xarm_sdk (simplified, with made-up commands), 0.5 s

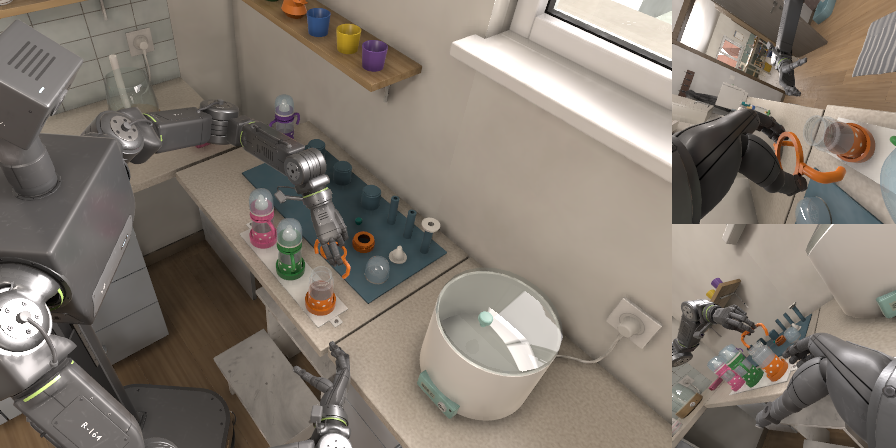R 498 -47 91, -64 76 -13, 76 65 0, 76, tips 13 -5 105, 18 83 105, 3 84 105, -10 84 102, -24 84 88. L 518 185 157, 33 2 -94, -26 96 -8, 53, tips 13 -5 105, 20 -70 105, 6 -71 105, -9 -35 47, -18 -35 43. Base. Camera 516 -572 1028, 0 70 -72, 100 5 5
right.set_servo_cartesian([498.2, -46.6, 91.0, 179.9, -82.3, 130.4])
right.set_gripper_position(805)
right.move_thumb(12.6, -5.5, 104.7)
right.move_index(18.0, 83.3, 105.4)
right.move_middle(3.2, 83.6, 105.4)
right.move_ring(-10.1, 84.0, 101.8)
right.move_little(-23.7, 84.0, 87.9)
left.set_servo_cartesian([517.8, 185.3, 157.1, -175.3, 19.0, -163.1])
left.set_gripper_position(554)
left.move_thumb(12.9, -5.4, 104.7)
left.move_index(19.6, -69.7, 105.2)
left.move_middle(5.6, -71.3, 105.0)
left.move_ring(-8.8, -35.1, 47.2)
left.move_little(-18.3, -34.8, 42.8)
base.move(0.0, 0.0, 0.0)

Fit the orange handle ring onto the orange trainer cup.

right.set_servo_cartesian([498.3, -47.0, 91.0, 180.1, -82.3, 130.2])
right.set_gripper_position(803)
right.move_thumb(12.7, -5.7, 104.9)
right.move_middle(3.3, 84.2, 105.3)
right.move_ring(-10.1, 83.7, 101.8)
right.move_little(-23.6, 84.3, 87.7)
left.set_servo_cartesian([495.6, 150.7, 135.5, -180.1, 22.2, -169.7])
left.set_gripper_position(397)
left.move_thumb(13.8, -27.2, 102.7)
left.move_index(18.6, -59.2, 104.4)
left.move_middle(5.4, -59.8, 103.0)
left.move_ring(-8.5, -34.8, 47.4)
left.move_little(-18.0, -34.8, 42.7)
